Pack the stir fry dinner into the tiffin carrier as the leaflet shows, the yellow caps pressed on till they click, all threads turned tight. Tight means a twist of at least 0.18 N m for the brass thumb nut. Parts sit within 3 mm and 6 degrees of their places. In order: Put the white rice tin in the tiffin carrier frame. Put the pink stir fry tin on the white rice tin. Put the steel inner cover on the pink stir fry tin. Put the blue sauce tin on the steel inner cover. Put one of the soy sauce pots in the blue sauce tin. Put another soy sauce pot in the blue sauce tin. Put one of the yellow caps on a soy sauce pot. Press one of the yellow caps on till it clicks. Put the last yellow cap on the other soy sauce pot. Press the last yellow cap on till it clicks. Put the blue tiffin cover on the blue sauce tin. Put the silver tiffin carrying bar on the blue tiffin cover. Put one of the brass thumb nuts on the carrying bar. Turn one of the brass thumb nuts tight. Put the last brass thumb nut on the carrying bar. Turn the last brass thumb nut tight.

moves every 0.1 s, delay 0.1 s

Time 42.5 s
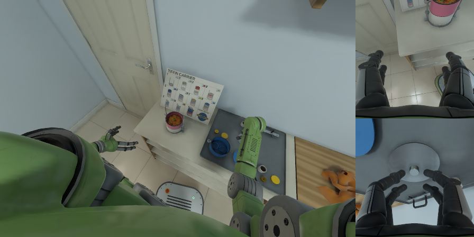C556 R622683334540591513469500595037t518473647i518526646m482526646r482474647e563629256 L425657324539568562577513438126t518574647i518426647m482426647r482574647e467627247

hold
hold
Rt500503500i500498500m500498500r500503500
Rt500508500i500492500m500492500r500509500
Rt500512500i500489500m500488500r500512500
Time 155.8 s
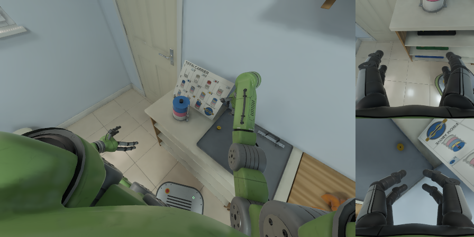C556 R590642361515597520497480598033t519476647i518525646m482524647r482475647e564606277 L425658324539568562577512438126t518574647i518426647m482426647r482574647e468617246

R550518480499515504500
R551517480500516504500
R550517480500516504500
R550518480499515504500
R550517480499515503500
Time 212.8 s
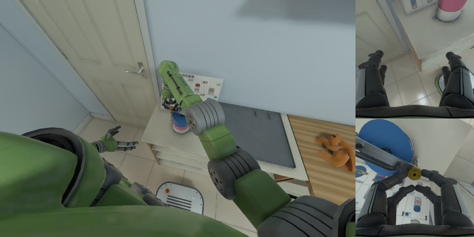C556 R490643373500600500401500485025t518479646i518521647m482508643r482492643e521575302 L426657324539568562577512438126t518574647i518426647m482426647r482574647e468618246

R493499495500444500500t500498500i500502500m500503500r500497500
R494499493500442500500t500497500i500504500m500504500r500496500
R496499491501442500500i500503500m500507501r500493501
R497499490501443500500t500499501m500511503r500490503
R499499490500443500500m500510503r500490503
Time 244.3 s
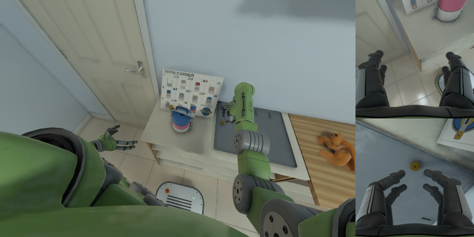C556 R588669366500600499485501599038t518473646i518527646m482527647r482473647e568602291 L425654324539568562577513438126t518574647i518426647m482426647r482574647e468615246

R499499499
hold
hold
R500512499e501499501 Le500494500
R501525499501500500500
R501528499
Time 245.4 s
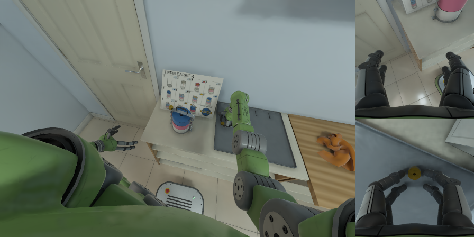C556 R588684366500600500485500599038t518473646i518527646m482527647r482473647e568607292 L425656324539568562577513438126t518574647i518426647m482426647r482574647e468614246

hold
Rt500502500i500497500m500496500r500503500
Rt500508500i500495500m500494500r500505500
Rt500507500r500505500
Ri500495500m500494500r500505500
Rt500499500i500495500m500495500r500505500
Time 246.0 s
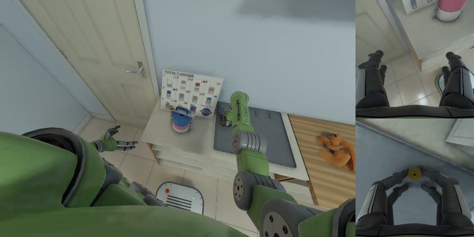C556 R588684366500600500485500599027t518480646i518522646m482521647r482478647e568607292 L425656324539568562577513438126t518574647i518426647m482426647r482574647e468614246

Ri500495500r500505500
Rt500506498i500492497m500492497r500507497
Rt500513496i500485494m500485493r500514494
Rt500518493i500479490m500480490r500519491
Rt500516494i500479491m500485493r500514494
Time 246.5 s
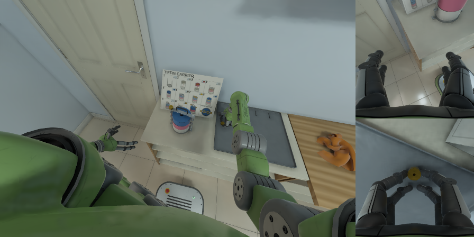C556 R588684366500600500485500599022t518481646i518519646m482508642r482490643e568607292 L425656324539568562577513438126t518574647i518426647m482426647r482574647e468614246

Rt500517494i500478491r500510496
hold
hold
hold
R500486499t500515494i500480492m500493497r500507497e501490501 Le500495500
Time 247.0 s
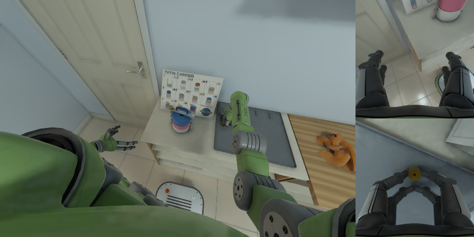C556 R588684366500600500485500599021t518481646i518519646m482505641r482494642e568607292 L425656324539568562577513438126t518574647i518426647m482426647r482574647e468614246

R499473499t500514495i500481493m500494498r500506498
R493467498500498501500t500513495i500482493m500495498r500505498
R485468496500496501500i500483494m500495498
R475466497500493500500t500512496i500484495m500496499r500504499
R465468496499491500500t500511496i500485495m500497499r500503499
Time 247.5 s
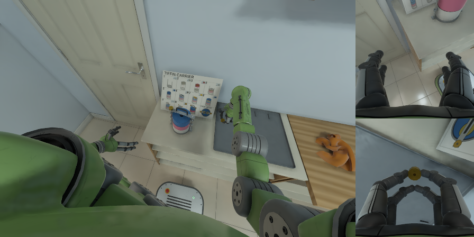C556 R582670365500600501479499598022t518481646i518519646m482506642r482493642e565604289 L425658324539568562577513438126t518574647i518426647m482426647r482574647e468615246

R459468495499489500500i500485495r500502499
R458468495500489500500t500509497i500487496m500499500r500501500
R458467495500489500500t500508497i500488496m500501500r500499500
R459467495499489500500i500489496r500499500
R459468495499488500500t500507498i500490497m500502501r500498501
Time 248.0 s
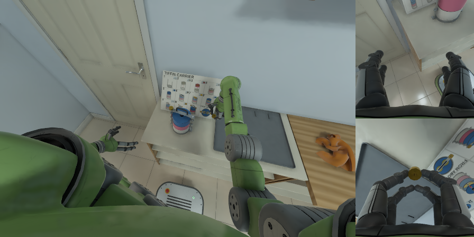C556 R562654363501600502462499592022t518481646i518520647m482507643r482492643e557600286 L425658324539568562577512438126t518574647i518426647m482426647r482574647e468615246

R458468495499488501500i500489496m500501500r500499500
R459468495499489501500t500509497i500486495m500498499r500502499
R461469495499490500500i500487495m500498499r500502499
R466474495499491500500t500509497i500488496m500499500r500501500
R472479496500492501500
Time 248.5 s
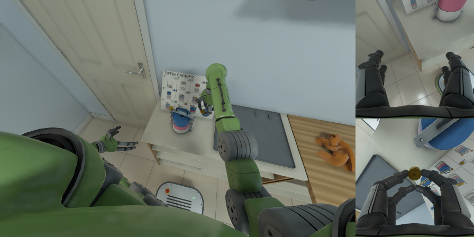C556 R541638361501600501444500583022t518481647i518519646m482507642r482492643e548591285 L425658324539568562577512438126t518574647i518426647m482426647r482574647e468615246

R479489497500494501500
R485500497499496500500t500508497i500489497e494503502 Le500499500
R492507498i500490497m500501500r500499500
R498510499500499501500
R500507499t500507498i500491497
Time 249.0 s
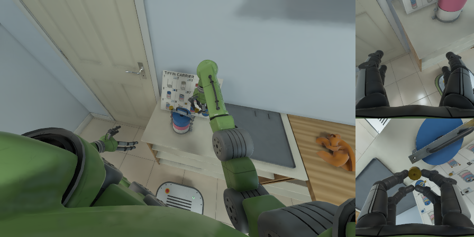C556 R532636360500600500437500578023t518481647i518520647m482507643r482491643e544589285 L425657324539568562577513438126t518574647i518426647m482426647r482574647e468614246

Rt500508497i500488496
Rt500509497i500487496m500498500r500502500
Ri500487495r500502499
Ri500486495m500498499
Ri500488496
Rt500508497i500490497m500501500r500499500
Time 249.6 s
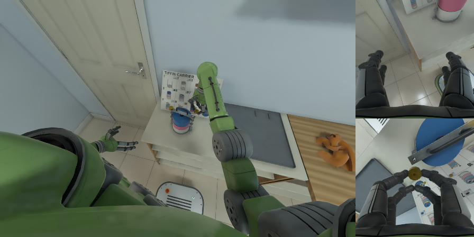C556 R532637360500600500437499578022t518481647i518519646m482506643r482492643e544590285 L425657324539568562577512438126t518574647i518426647m482426647r482574647e468614246

hold
Ri500489496
Rt500509497i500487496m500499500r500501500
Ri500486495m500498499r500502499
R501500498
Ri500487496
R501499499i500488496m500499500r500501500
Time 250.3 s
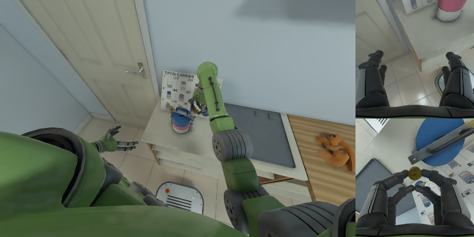C556 R533638360500600500437500578022t518481647i518520647m482506642r482492642e544590285 L425657324539568562577512438126t518574647i518426647m482426647r482574647e468614246

Ri500487496
hold
R498500497i500488496
R494500494500500499500t500508497i500489496m500501500r500500501
R492500491r500499500
R491500491i500490497
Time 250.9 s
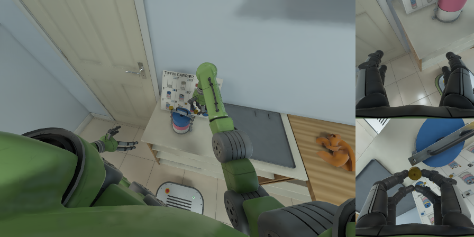C556 R531638359501600500437500578022t518481647i518520647m482507643r482491643e543591283 L425657324539568562577512438126t518574647i518426647m482426647r482574647e468614246

R493502493
R496504496i500487496m500499500r500501500
R498505497t500509497i500485495m500497499r500503499
R499504498t500510497
R500502498i500486495
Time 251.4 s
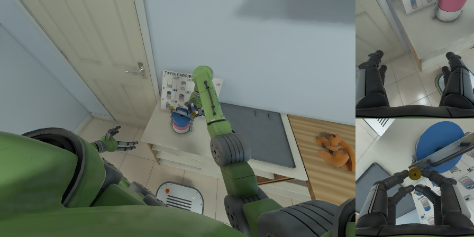C556 R528640356501600500437500578022t518481646i518520647m482507643r482492643e542592282 L426657324539568562577512438126t518574647i518426647m482426647r482574647e468614246

R502500498t500509497i500488496m500499500r500501500
R502500498t500508497i500489496m500501500r500499500
R502500500t500507497i500491497m500502501r500498501
R501500501t500505498i500492498m500504501r500497501
R499500500m500503501r500497501
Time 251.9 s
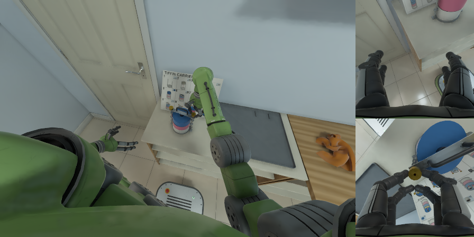C556 R528641356501600500437500578023t518482647i518520647m482507643r482491643e542593282 L426657324539568562577512438126t518574647i518426647m482426647r482574647e468614246

Rt500508498i500488497m500499500r500501500
R500501498t500511496i500484494m500494498r500505498
R501501498t500512496i500483494m500492497r500507497
Rt500510496i500486495m500496498r500504498
Rt500509497i500489496m500501500r500499500
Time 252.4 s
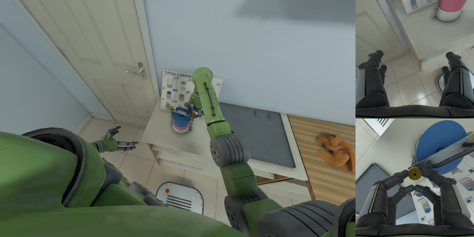C556 R528641356501600500437500578022t518481647i518519647m482505643r482492643e542593282 L425657324539568562577512438126t518574647i518426647m482426647r482574647e468614246

Rt500507497i500491497m500503501r500498501
Rt500506498i500492497m500503501r500497501
Rm500503501
Rt500507498i500488496m500499500r500501500
R500500499t500509497i500486495m500497499r500503499
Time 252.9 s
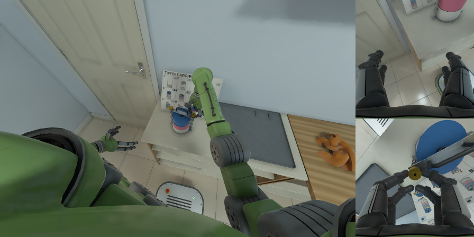C556 R528641356501600500437500578023t518481646i518520647m482508643r482490643e542593282 L425657324539568562577512438126t518574647i518426647m482426647r482574647e468614246

R501502499m500496498
R501503499t500511497i500486496m500496499r500503499
R501503498t500510497i500487497m500498500
R502502497500513499500
R503501494500536500500t500507498i500490497m500502501r500498501
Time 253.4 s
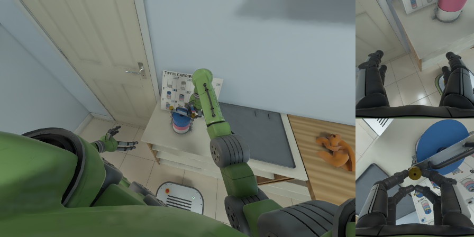C556 R528643356501600500439500579022t518482647i518520647m482506643r482492643e542593281 L426657324539568562577512438126t518574647i518426647m482426647r482574647e468614246

R503501492500552500500t500505498i500492498m500504501r500496502e502497493
R502501491500557500500i500494498m500505502r500495502e501501493
R500501490500558500500t500504499i500495499m500505502r500495502e501502493
R499501491500558500500i500496499m500504501r500496501e500503493
R497501491500558500500i500495498m500501500r500499500e500504494
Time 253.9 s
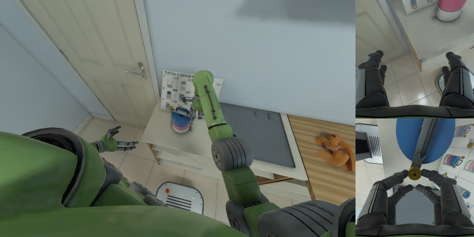C556 R529643353501600500521500598023t518481647i518520647m482511645r482487645e543593278 L426657324539568562577512438126t518574647i518426647m482426647r482574647e468614246

R495501492500558500500e498503496
R494501494500558500500t500506498i500492497m500498499r500502499e498502497
R493500496500558500500t500507498i500490498m500497499r500503499e498501498
R495500497500545500500t500504499i500496499m500499500r500501500e498499499
R498500498500521500500t501500500i500501500m500501500r500499500e499499499
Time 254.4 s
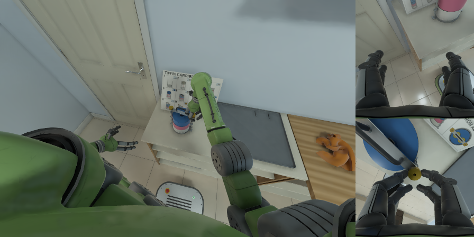C556 R526643350500600500596500527023t518481647i518520647m482511645r482487645e542593276 L426657324539568562577512438126t518574647i518426647m482426647r482574647e468614247

R503500498500492500500t500499500i500502500m500503501r500497501
R507499500500465500500t500498500i500502500m500504501r500496501
R509499502500448500500t500498500i500503500m500504501r500496501
R508499504500443500500t500498500i500503500m500504500r500496500
R507499505500443500500t500496499i500504499m500509500r500493500
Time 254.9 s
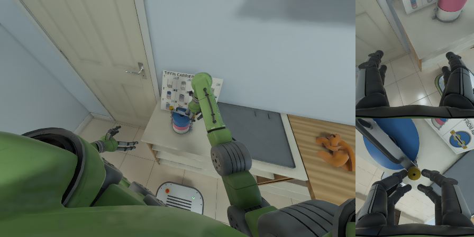C556 R528643350500600500579500561029t518478647i518523647m482514645r482484646e543596277 L426657324539568562577512438126t518574647i518426647m482426647r482574647e468614246

R505499506500443500500t500497500i500501500m500509501r500493501
R503499507500442500500t500499499
R501500508500442500500m500504501r500497501
R499499508500443500500t500506499i500495500m500496500r500504500
R498499507500443500500t500505500i500495500
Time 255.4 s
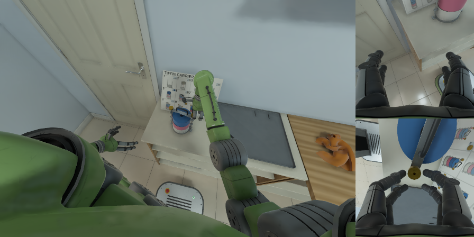C556 R529643355501600500483500599033t518475646i518524647m482523646r482477647e543600282 L425657324539568562577513438126t518574647i518426647m482426647r482574647e468614246

R497499505500455500500t500504500i500495500r500505500
R498499501500479500500t500501500i500497499r500502500
R501499497501508500500t500504498i500492497m500494498r500506498
R503499494501536500500t500508497i500488495m500490496r500510496
R504500491500552500500t500509497i500487496m500489496r500511496
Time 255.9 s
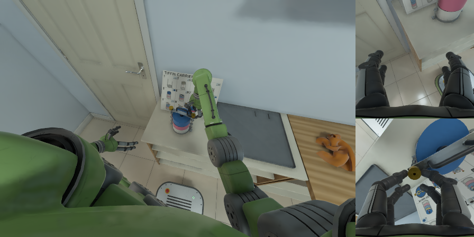C556 R529643356501600500449500586024t518480646i518520646m482516645r482484645e542600282 L426657324539568562577512438126t518574647i518426647m482426647r482574647e468614246

R503499490501557501500i500487496r500508497
R500499490501557500500t500509497e502494490
R498499490500557500500
R497499491500558500500m500499500r500501500
R495499492500558500500e499493493
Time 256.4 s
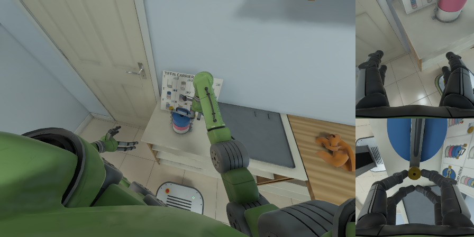C556 R529643351501600500551500586023t518480646i518519646m482508642r482493642e543596277 L425658324539568562577512438126t518574647i518426647m482426647r482574647e468614246

R494499494501557500500e498497496
R493500495501557500500e498499498
R494499497500545501500e498500500
R497499499500522501500e499501501
hold
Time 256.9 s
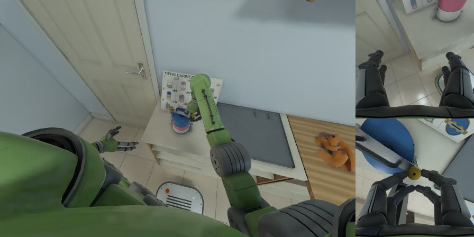C556 R525644349501600500599500514023t518480646i518519646m482508642r482493642e542595276 L426658324539568562577512438126t518574647i518426647m482426647r482574647e468615247

R501499499
hold
Rt500505499i500494498
Rt500501500i500500501m500499500r500501500
R502499500501487500500t500499500i500501500m500501500r500499500
R506499501500464500500t500499500i500502500m500502500r500498500
R508500502500448500500t500498499i500502499m500503500r500497500
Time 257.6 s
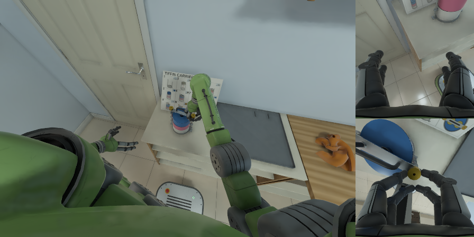C556 R526643350500600500597500524026t518479646i518520647m482508642r482492643e542596276 L426658324539568562577512438126t518574647i518426647m482426647r482574647e468615246

R508500504500443500500t500497499i500503499m500504500r500496500
R507500505500443499500t500497500
R505499506500443499500i500502500m500509502r500491502e500512510 Le500499500
R503499507500442500500t500500501m500510503r500489503
R502499508500442500500i500501501m500510503r500490503
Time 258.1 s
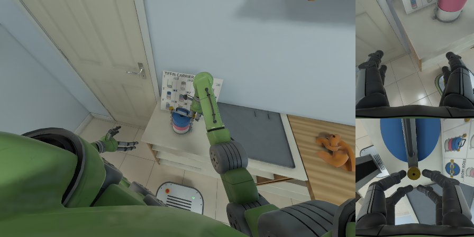C556 R529642353501600500526500597032t518475646i518523646m482515643r482485644e543601280 L426657324539568562577512438126t518574647i518426647m482426647r482574647e468613246

R500499508500443500500t501505500i500496500m500501502r500499502e499498509
R498500506500443500500t501505500i500496500e499495504 Le500504500
R497499504500456500500t501505500i500495500m500497501r500503501
R498499501500479500500t500502500i500498500m500499500r500501500
R501499498500508500500t500504498i500493498m500495498r500505498
